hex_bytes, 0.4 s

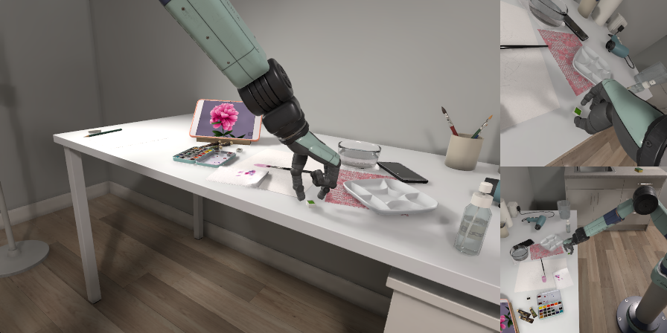R 135 250 574, 0 100 0, 98 0 21, 15, tips 15 26 125, 15 68 125, 6 44 74, -10 40 66, -22 39 60. Camera 1019, 1 33 95, 100 -4 0

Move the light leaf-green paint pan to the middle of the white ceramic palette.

808802883800800800D72800800800800800800800800800800800800800800800
